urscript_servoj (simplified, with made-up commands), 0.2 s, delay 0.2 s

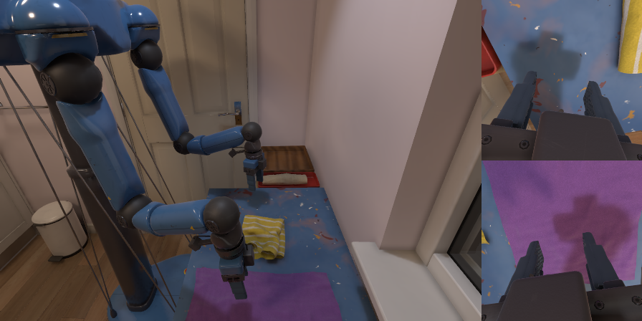R joints 27 6 110 4 -109 -25, 448 -382 936, 13 1 -99, 0 -100 -1, 50. L joints -19 11 101 0 -109 -7, 482 76 922, 5 -2 -100, -44 -90 -1, 60. Torso joints 743. Base. Camera 497 -779 1504, -7 87 -48, 100 6 -5
right: servoj([0.4629, 0.1099, 1.9170, 0.0729, -1.9099, -0.4348])
right: rq_move(118)
left: servoj([-0.3348, 0.1923, 1.7702, -0.0005, -1.9075, -0.1160])
left: rq_move(92)
set_torso([0.743])
set_base([0.000, 0.000, 0.0000])

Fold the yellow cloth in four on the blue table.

right: servoj([0.4668, 0.1085, 1.9194, 0.0702, -1.9043, -0.4437])
left: servoj([-0.4464, 0.2883, 1.5800, 0.0207, -1.8393, 0.1853])
left: rq_move(103)
